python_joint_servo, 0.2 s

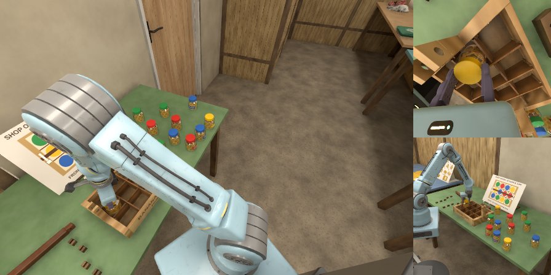R joints -40 40 -13 115 39 30 71, 457 276 107, 1 22 -98, 100 0 1, 46. Torso joints 526. Base. Camera 5 140 752, 55 -38 -75, -57 -82 0
arm.servo_j([-0.706, 0.690, -0.226, 2.015, 0.673, 0.530, 1.238])
arm.gripper.move(0.046)
torso.move(0.526)
base.move(0.000, 0.000, 0.000)

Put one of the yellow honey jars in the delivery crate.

arm.servo_j([-0.681, 0.718, -0.194, 2.019, 0.714, 0.490, 1.212])
arm.gripper.move(0.036)
